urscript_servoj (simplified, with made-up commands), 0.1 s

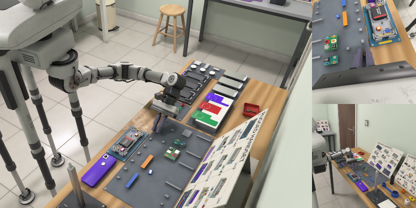R joints -78 67 77 111 65 92 64, 639 38 27, -12 -70 -70, -99 16 0, 10. Torso joints 487. Base. Camera 918 -726 870, -26 71 -65, 93 37 3
servoj([-1.3563, 1.1773, 1.3373, 1.9293, 1.1323, 1.6062, 1.1136])
rq_move(231)
set_torso([0.487])
set_base([0.000, 0.000, 0.0000])

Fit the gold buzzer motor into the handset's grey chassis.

servoj([-1.3546, 1.1810, 1.3330, 1.9298, 1.1282, 1.6073, 1.1103])
rq_move(255)
